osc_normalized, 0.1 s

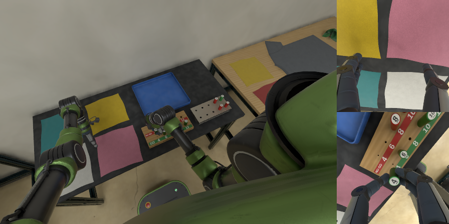R 446 -118 127, -3 -3 -100, -79 -62 4, 12, tips 0 -15 145, 12 13 146, -12 15 146. L 600 221 85, 0 0 -100, -100 0 0, 126, tips 0 75 145, 12 -74 147, -12 -74 147. Base. Camera 95 -28 945, 45 -22 -86, -43 -90 0

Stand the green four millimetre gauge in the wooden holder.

[0.000, -0.001, -0.045, 0.000, 0.000, 0.000, 1.00, 0.000, 0.000, 0.000, 0.000, 0.000, 0.000, 0.000, 0.000, 0.000, 0.000, 0.000, 0.000, 0.000, 0.000, 0.000, -1.00, 0.000, 0.000, 0.000, 0.000, 0.000, 0.000, 0.000, 0.000, 0.000, 0.000, 0.000, 0.000]
